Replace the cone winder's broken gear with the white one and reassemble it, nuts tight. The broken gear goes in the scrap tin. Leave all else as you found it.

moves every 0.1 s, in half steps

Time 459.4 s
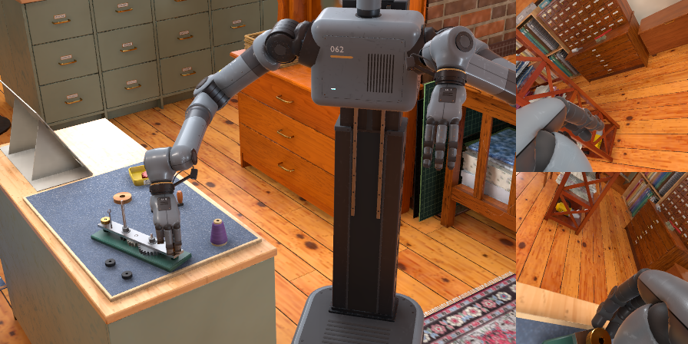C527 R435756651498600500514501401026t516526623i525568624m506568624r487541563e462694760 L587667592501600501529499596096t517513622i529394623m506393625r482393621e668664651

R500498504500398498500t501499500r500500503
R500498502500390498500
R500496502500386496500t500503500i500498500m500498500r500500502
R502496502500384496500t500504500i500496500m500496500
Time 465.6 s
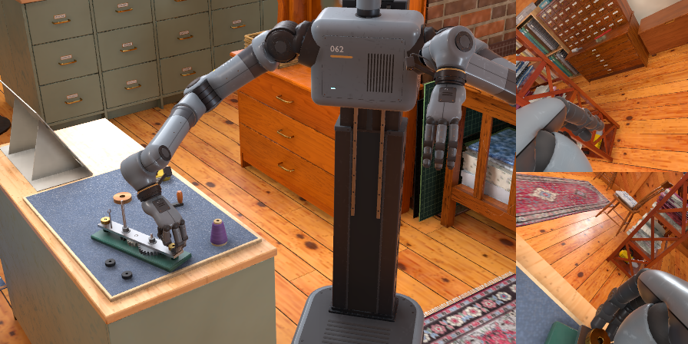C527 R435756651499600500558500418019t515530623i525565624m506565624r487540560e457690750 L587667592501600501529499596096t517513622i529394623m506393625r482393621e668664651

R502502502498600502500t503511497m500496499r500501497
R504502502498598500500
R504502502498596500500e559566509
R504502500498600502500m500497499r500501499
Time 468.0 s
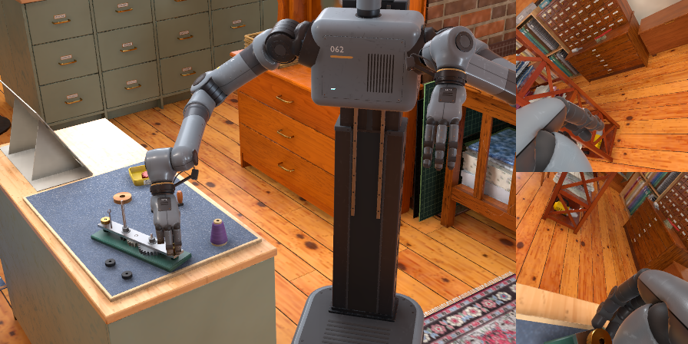C527 R435757651499600500521501402027t517525624i525568624m506568624r487540562e459690759 L587667592501600501529499596096t517513622i529394623m506393625r482393621e668664651

R500496504500400498500r500500504
R500498502500390498500i500501500
R502498500500384498500t500505500i500496500m500496500r500500501
R504498502500384498500i500501500
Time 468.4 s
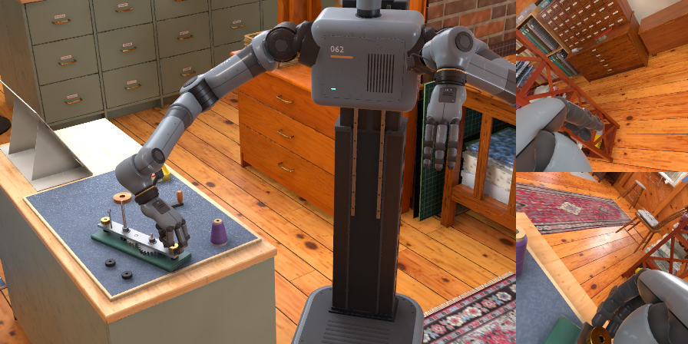C527 R435756651499600499585500447026t517525623i525568624m506568624r487540566e454687740 L587667592501600501529499596096t517513622i529394623m506393625r482393621e668664651

R504494504502406498500
R504494504502452498500t500502499i500499500m500501500
R504496506502486500500t501507498i500496499m500499499r500500498
Rt501510497i500494499m500498499r500500497
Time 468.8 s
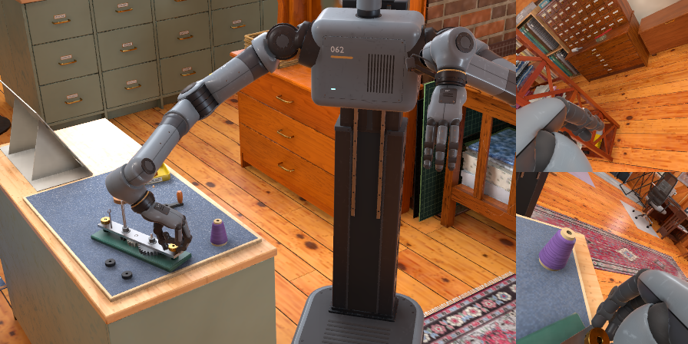C527 R435756651500600499599500487022t517528623i525567624m506566624r487540566e454686727 L587667592501600501529499596096t517513622i529394623m506393625r482393621e668664651

R504500506500522500500
R504502504500568500500t501510497m500497499r500500497
R504500504500602500500i500496499r500500497
R502500504498616500500t502511497i500495499m500496499
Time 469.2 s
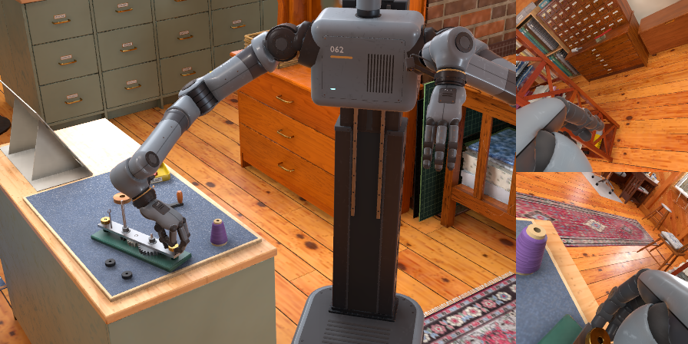C527 R435756651499600500584501446019t516530623i525566624m506565624r487541562e454687740 L587667592501600501529499596096t517513622i529394623m506393625r482393621e668664651

R502500504498614500500r500500497
R504500502498606500500e529528564
R504500500498600502500r500501497e542544545
R504500500498598502500
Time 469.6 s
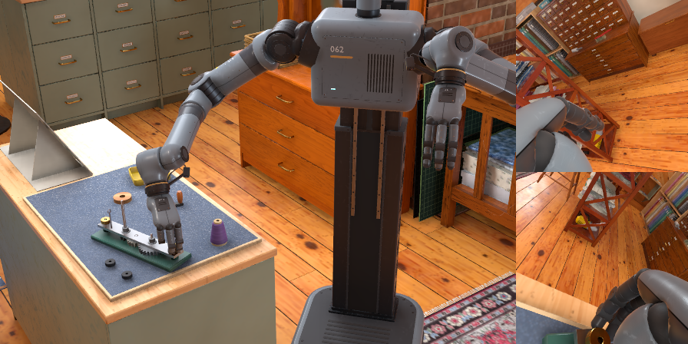C527 R435756651500600501520501402019t516530623i525566624m506565624r487541559e460691759 L587667592501600501529499596096t517513622i529394623m506393625r482393621e668664651

R504500500498598500500e565572505
R504500500498600500500r500501498
R504500498498606502500
R502500498500612504500
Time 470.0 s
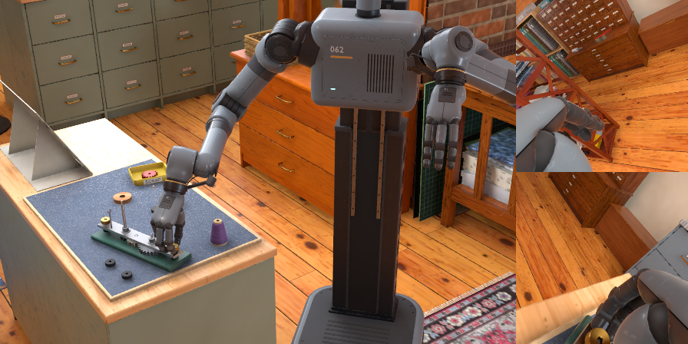C527 R435757651501600500447500415019t516530623i525566624m506564624r487542557e477707761 L587667592501600501529499596096t517513622i529394623m506393625r482393621e668664651

R502500498500614504500
R502500498500616502500
R500500498500618502500
R500498498502592502500
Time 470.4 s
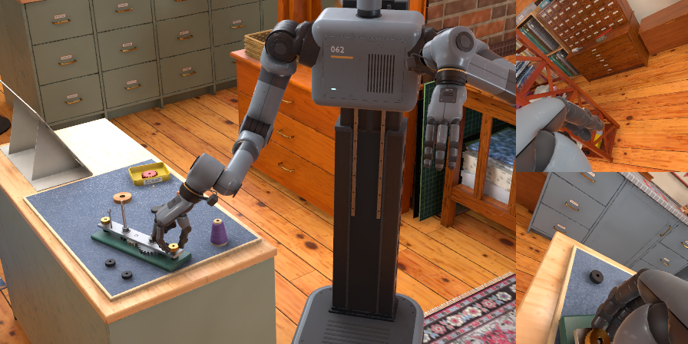C527 R435757651501600499403501475019t516529623i525565624m506564624r486542556e495719742 L587667592501600501529499596096t517513622i529394623m506393625r482393621e668664651

R502498498502544502500
Rt501506499i500498500m500498500
Rt501500500i500499500m500499500
R500498500500474502500t501499500i500501500m500501500e476492504
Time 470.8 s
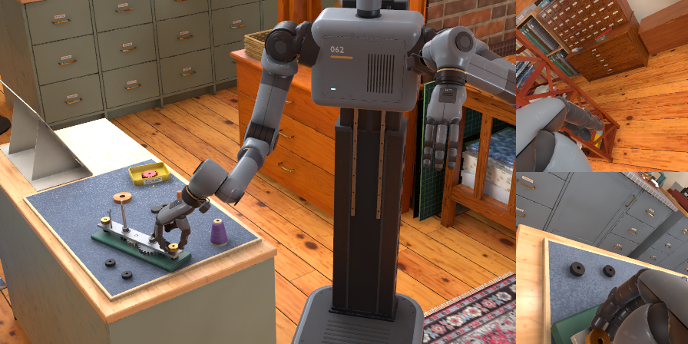C527 R435757651500600499400500506020t516528623i525566624m506565624r486542556e497720736 L587667592501600501529499596096t517513622i529394623m506393625r482393621e668664651

R500500502500426502500t501498500i500502500
R502502504500394500500m500501500
R502502506500386498500i500501500e427462572
R500500506500386498500m500500499
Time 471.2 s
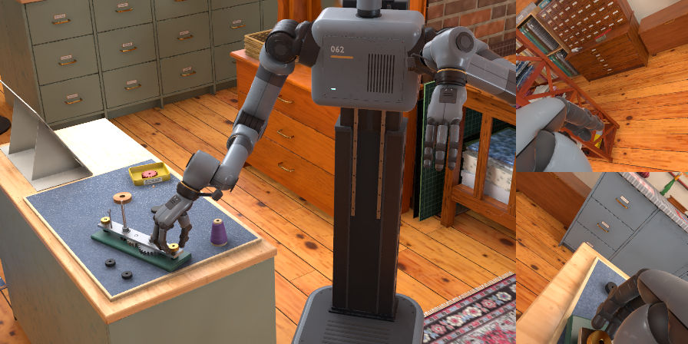C527 R435757651500600500419500441024t517526623i525567624m506566624r486542556e487714754 L587667592501600501529499596096t517513622i529394623m506393625r482393621e668664651

R500500506498386500500m500500499
R500500504498392498500
R498500504498398498500
R496500504498402498500e411422461
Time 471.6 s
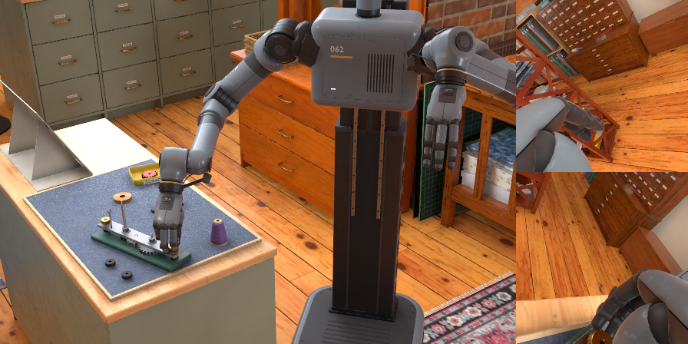C527 R436757651499600500489500401024t517526623i525567624m506566623r486542556e466697762 L587667592501600501529499596096t517513622i529394623m506393625r482393621e668664651

R496498504500404498500
R496496504500404498500
R498496502500398498500m500501501r500499502e473492394
R500498502500390498500
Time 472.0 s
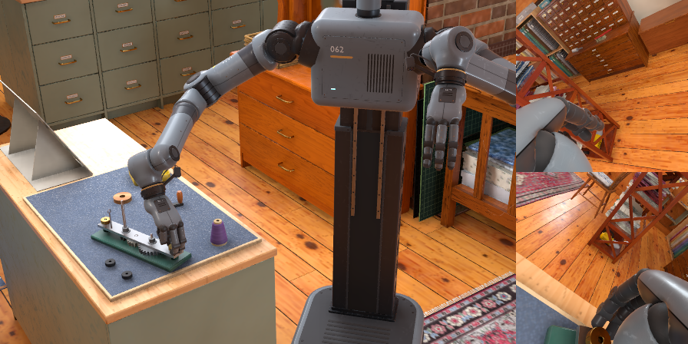C527 R435756651498600500558501419025t517526623i525568624m506567624r487542556e456688751 L587667592501600501529499596096t517513622i529394623m506393625r482393621e668664651

R502498502500384498500m500501500
R502496504500382498500
R504496504500414498500
R504494504502460498500
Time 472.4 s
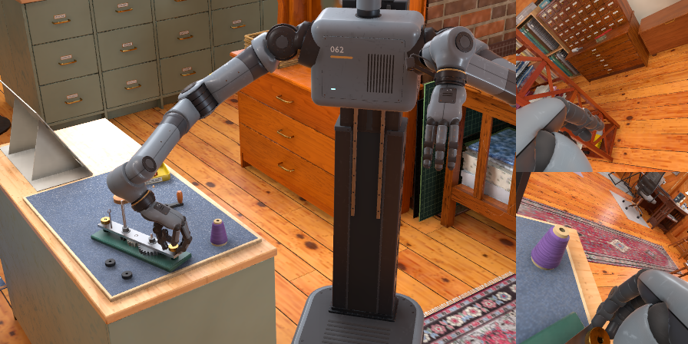C527 R435756650499600498599500483025t517526623i525568624m506567624r487541558e454686729 L587667592501600501529499596096t517513622i529394623m506393625r482393621e668664651

Ri500499500
hold
hold
Rt500499500i500501500r500500503
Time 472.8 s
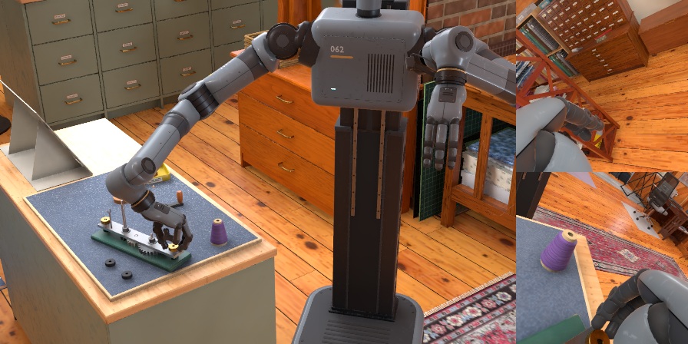C527 R435756651500600499599500488025t517526623i525567624m506568624r487541558e454686727 L587667592501600501529499596096t517513622i529394623m506393625r482393621e668664651

Rt500502500i500498500m500498501r500499509
Rt500504500i500497500m500497501
Rt500501500i500499500m500499500
Rt501502500r500500501
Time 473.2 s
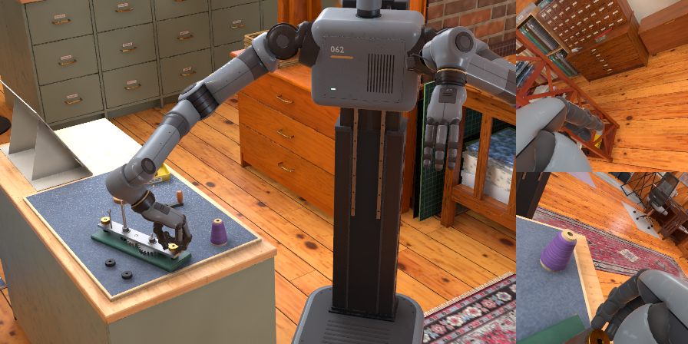C527 R435756651500600499599500488022t516527623i525566625m506566624r487540567e454686727 L587667592501600501529499596096t517513622i529394623m506393625r482393621e668664651

Rt501506499i500498500m500499499r500500497
Rt501508498i500497499m500498499
R502500504500512500500t501509498i500495499m500496499r500500497
R502502504498554502500i500495499m500496499r500500497
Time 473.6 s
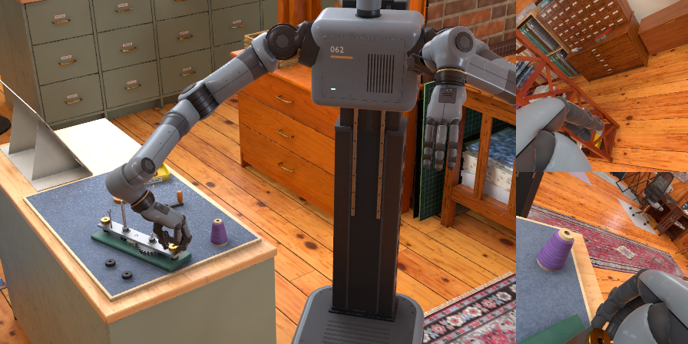C527 R435756651500600500598500479020t517529623i525566624m506565624r487540563e454686728 L587667592501600501529499596096t517513622i529394623m506393625r482393621e668664651

R504502504498596502500t501508498r500500497
R502502506498614500500t501509498i500494499r500500497
R502502504498614500500t501511497m500496499r500500497
R504502502498608500500t501511497i499493498e525522566
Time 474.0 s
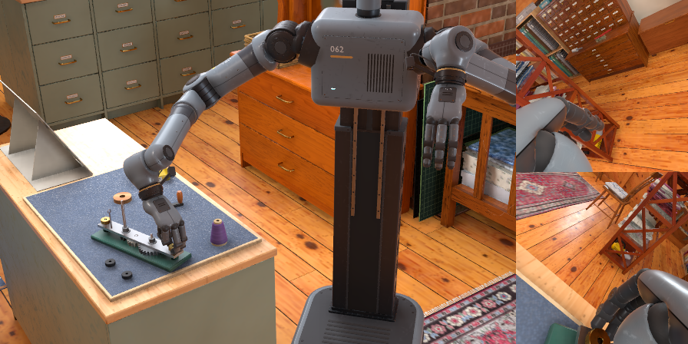C527 R435756651499600500551501414019t517529623i525566625m506565624r487540560e456688750 L587667592501600501529499596096t517513622i529394623m506393625r482393621e668664651

R502504502498600500500r500501497e538538549
R502502502498598500500
R502502502498600500500e563568511
R502502500498602502500r500501499
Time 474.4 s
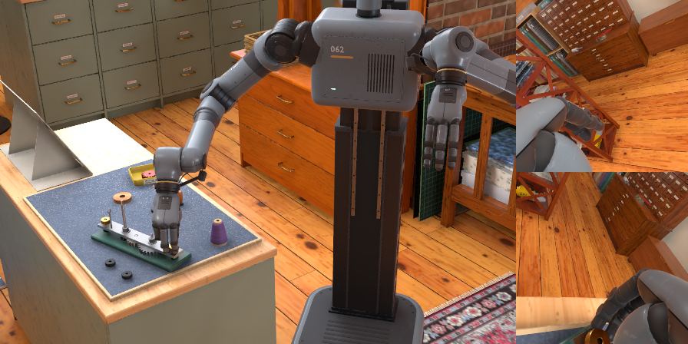C527 R435756651500600500479500402019t516529623i525565624m506565624r487541557e467697763 L587667592501600501529499596096t517513622i529394623m506393625r482393621e668664651

R502502500498608502500
R502502498498612502500
R502502498500614502500
R502502498502616502500
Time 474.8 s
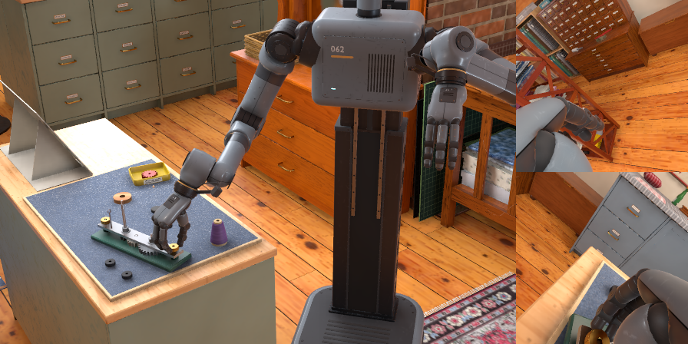C527 R435757651501600499419500442019t516529623i525565624m506564624r487542557e488715754 L588667592501600501529499596096t517513622i529394623m506393625r482393621e668664651

R500502500502618502500
R502502500502600502500e535514381
R502500500502554502500
Rt502508498i500497499m500498499
